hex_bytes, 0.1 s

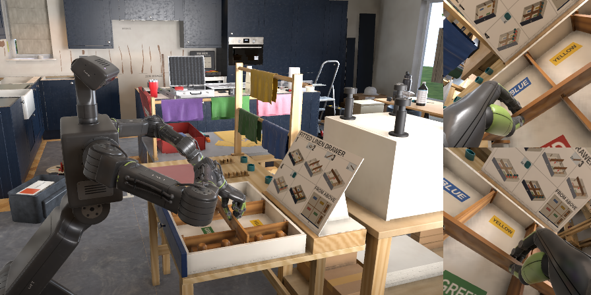R 43 625 1260, 0 100 0, 95 0 31, 2, tips 14 36 124, 24 53 126, 7 54 125, -10 43 55, -22 42 50. L -36 624 1493, 0 100 0, -95 0 -31, 2, tips 13 -38 124, 19 -55 126, 7 -55 125, -10 -43 56, -22 -41 51. Base. Camera 717, 0 28 96, 100 0 0

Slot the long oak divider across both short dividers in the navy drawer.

7FF7FF829800800800FFF8008008008008008007F97F07FB800800800800800800801800823800800800FFF800800800800800800800800800800800800800800800800800800
